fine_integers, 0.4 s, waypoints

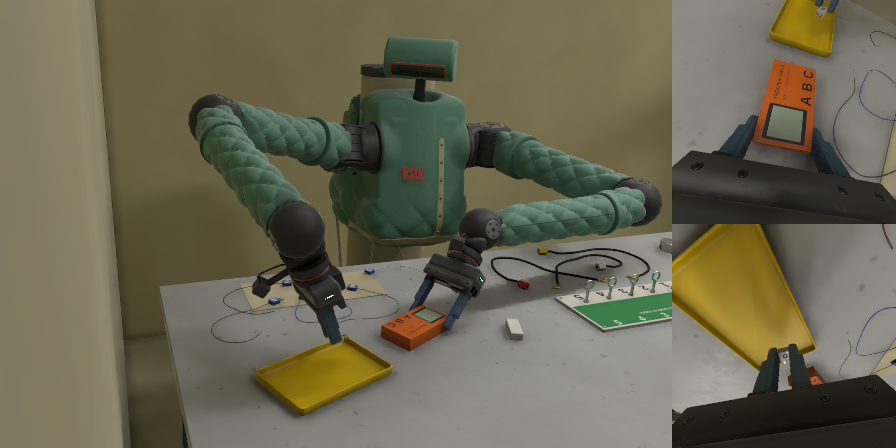R 898 -494 61, -6 33 -94, -99 -17 0, 15. L 805 -263 21, 35 -61 -71, -87 -50 0, 70. Camera 1794 -760 592, -90 27 -34, 27 96 4
89841,-49439,6133,-22214,18678,3835,1473,80498,-26277,2054,22485,-13008,9252,6976

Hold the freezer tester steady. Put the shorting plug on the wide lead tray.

90809,-50086,6215,-22986,17656,3983,0,80471,-26371,2053,22498,-13002,9238,5959
